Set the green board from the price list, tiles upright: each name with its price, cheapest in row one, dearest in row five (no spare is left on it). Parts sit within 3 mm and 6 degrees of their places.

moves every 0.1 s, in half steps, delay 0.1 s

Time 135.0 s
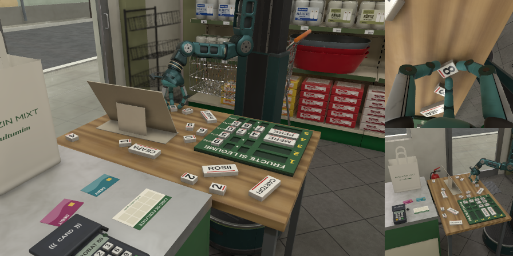C525 R476622564500600500571500570037t500472651i522513651m477513651e551564601

hold
hold
Rt500505500i497498500m504498500
Rm504498500
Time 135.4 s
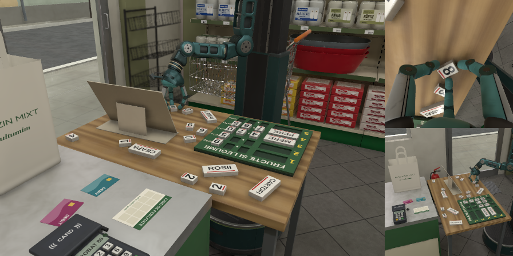C525 R476623565500600500571500570043t500470652i526515652m475515653e551564601

Rt500505500i497498500m504498500
Rm502499500
hold
Rt500502500m502499500
Rt500503500m503498499
Rt500504500m504498499
Rt500504500m505497499
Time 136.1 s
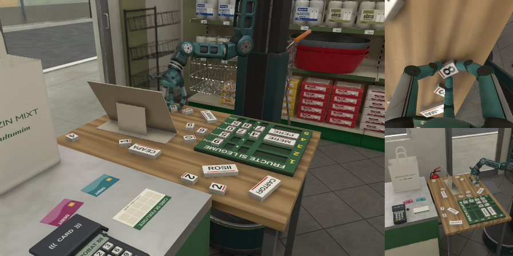C525 R476622565500600500571500570032t500477653i522513652m479512653e551564601

Rt500504499
hold
Rt500503498m505497498
R500498500
R502484499500498500500
R507466495500494500500
R526456484501478502500
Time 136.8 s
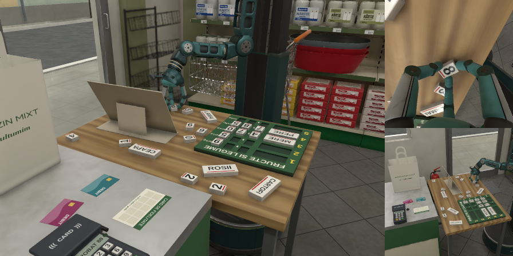C525 R477621565500600500571500570032t500477653i522513652m480512653e551564601

R550456470501462502500
R573466458503448500500
R588476451503438498500
R593486448505434497500
